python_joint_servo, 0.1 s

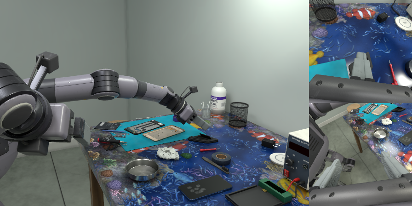R joints 86 25 -52 81 -57 90 -44, 433 -35 263, -28 76 -59, 94 33 -1, 94. L joints 101 11 116 64 122 44 -79, 605 637 57, 73 30 -61, 38 -93 -1, 0. Torso joints 209. Camera 754 -422 472, -31 90 -29, 94 33 0
right.servo_j([1.504, 0.444, -0.904, 1.412, -0.993, 1.575, -0.759])
right.gripper.move(0.094)
left.servo_j([1.756, 0.190, 2.020, 1.117, 2.135, 0.765, -1.374])
left.gripper.move(0.000)
torso.move(0.209)

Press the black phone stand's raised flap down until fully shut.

left.servo_j([1.732, 0.185, 2.034, 1.119, 2.173, 0.751, -1.401])
